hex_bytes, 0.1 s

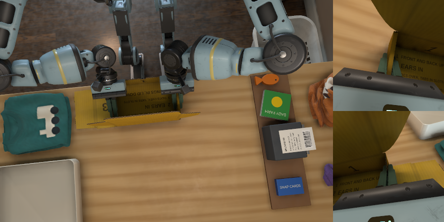R -183 894 120, 9 51 -85, -99 -1 -11, 2. L 44 910 160, 7 79 -61, -99 1 -11, 9. Base. Camera 942, 0 99 15, 100 0 0

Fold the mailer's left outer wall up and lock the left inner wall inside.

800800800800800800FFF7EC80282B800800800ED3800800800
